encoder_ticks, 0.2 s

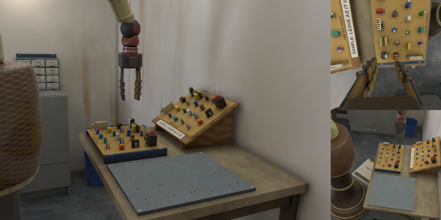R joints -6 28 38 81 0 33 115, 622 64 165, 1 0 -100, -95 32 -1, 47. Torso joints 413. Camera -152 -984 412, 67 71 -23, 73 -68 4
1977,2362,2475,2974,2044,2421,3360,47,413

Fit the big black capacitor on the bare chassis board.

1967,2311,2475,3013,2043,2435,3371,87,413
